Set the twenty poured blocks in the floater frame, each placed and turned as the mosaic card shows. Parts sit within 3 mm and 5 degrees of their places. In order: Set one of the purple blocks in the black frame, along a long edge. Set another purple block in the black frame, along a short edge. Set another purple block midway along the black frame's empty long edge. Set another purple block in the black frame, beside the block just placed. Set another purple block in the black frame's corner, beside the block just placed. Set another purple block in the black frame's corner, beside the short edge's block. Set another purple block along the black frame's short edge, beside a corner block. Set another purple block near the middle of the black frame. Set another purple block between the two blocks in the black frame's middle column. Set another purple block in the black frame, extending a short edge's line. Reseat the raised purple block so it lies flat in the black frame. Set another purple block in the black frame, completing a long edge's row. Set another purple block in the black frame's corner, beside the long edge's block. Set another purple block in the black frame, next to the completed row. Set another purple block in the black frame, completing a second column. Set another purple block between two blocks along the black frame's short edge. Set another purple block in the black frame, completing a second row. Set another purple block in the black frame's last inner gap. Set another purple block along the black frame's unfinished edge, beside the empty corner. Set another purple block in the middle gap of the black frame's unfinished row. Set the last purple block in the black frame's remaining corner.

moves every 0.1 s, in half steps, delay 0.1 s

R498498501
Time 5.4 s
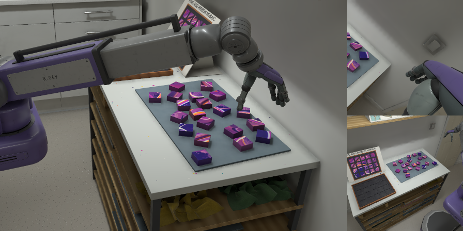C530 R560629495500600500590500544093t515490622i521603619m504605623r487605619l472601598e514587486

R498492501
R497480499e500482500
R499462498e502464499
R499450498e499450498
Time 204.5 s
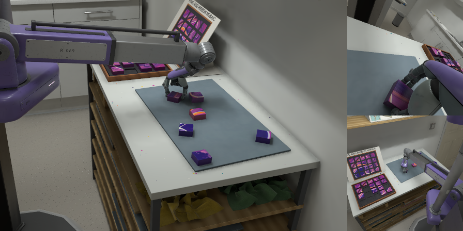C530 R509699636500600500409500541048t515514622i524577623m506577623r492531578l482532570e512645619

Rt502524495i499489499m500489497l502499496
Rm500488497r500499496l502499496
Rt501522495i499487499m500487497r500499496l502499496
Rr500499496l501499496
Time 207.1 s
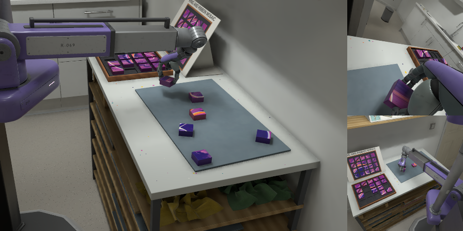C530 R497686650500600499418501557045t515516622i524576623m506576623r492528565l483531557e499633627

R424496593503536501500
R422498594503536501500
R423498591503536501500
R423498591502536499500
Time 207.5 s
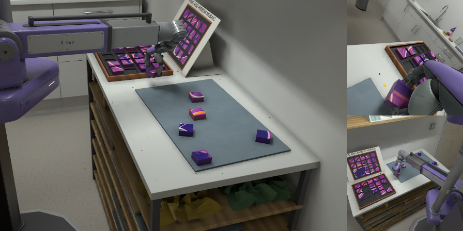C530 R482686669500600499434501575045t515516622i524576623m506576623r492528565l483531557e482633637

R424500590502534499500
R426504589503532501500
R433508581503530501500
R440512570503528501500
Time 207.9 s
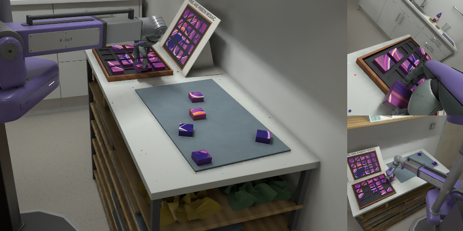C530 R467687687500600499453501588045t515516622i524576623m506576623r492528565l483531557e464634648

R452514554502522499500
R463518541502516499500
R478516526502510499500
R489514513
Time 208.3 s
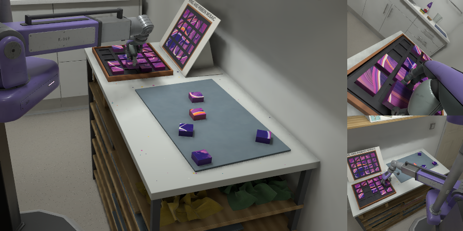C530 R459690696500600499464501593045t515516622i524576623m506576623r492528565l483531557e455637653

R496506505502502499500
R499502498
hold
hold
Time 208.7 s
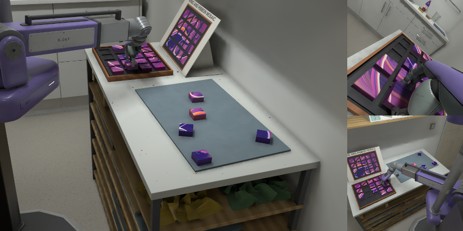C530 R459691697500600500465500594045t515516622i524576623m506576623r492528565l483531557e455638654

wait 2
R499504498
R500510500
R500514500
R499516498
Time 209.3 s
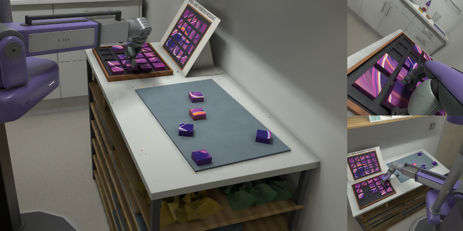C530 R459693697500600500465500594045t515516622i524576623m506576623r492528565l483531557e455639654

R499514498500502500500
R499512498
hold
hold
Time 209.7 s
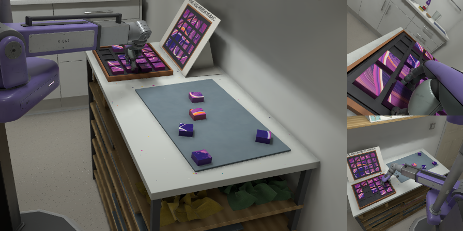C530 R459696697500600500466500594045t515516622i524576623m506576623r492528565l483531557e454642654

R499498498
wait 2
R499502498t501512498i499494500m500494499
R499506498t500501500i500501500m500501500r500500499
Rt500499500r500500501
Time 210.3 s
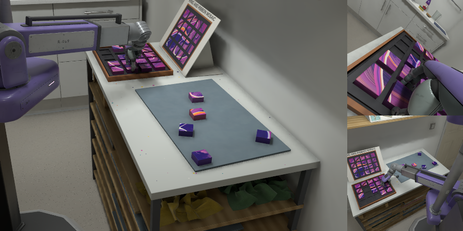C530 R459697697500600500466500594046t515516622i524576623m506576623r492528565l483531557e454642654

Rm500501500r499500500
Rt500499500i500501500m500501500r500500499
R501498497i500501500r500500499
R501494497t500496500i500504500m500504500
R501486497i500503500m500505500
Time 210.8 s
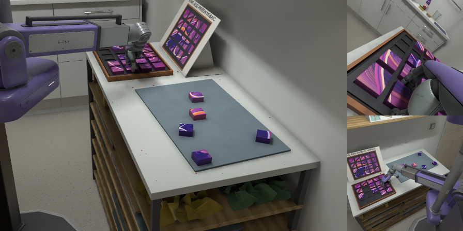C530 R459697697500600500466500594051t515513622i524578623m506578623r492528565l483531557e455642654

R499476498t500498500m500503500
R499470498
R499478498t500502500i500501500m500501500r499501505l500500506
R499490498r499501506
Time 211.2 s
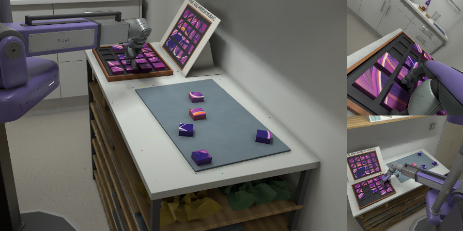C530 R459692697500600500466500594055t515511622i524581623m506581623r492528566l483531558e454639653

Rt500502500i500501500r500500506l499501510
Rr500502507l499501506
hold
R506492490t500498500i500504500m500503500r499502504l500501502
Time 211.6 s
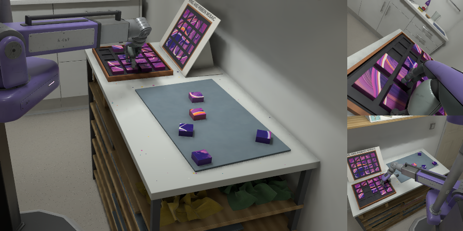C530 R459692697500600500466500594054t515512622i524581623m506582623r492530575l482532566e454638654

R516484475l500501504
R535478451
R552478425r500500501l500501502
R570482404l500500502
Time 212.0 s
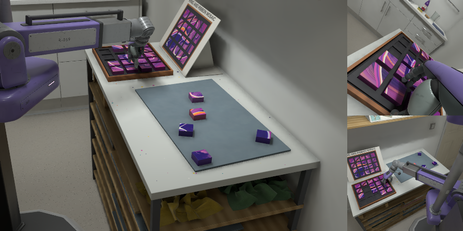C530 R466689688500600500466500594059t515511622i524585623m506585623r491531578l482532570e460636646

R579490394
R584494387
R584498387
R584498387
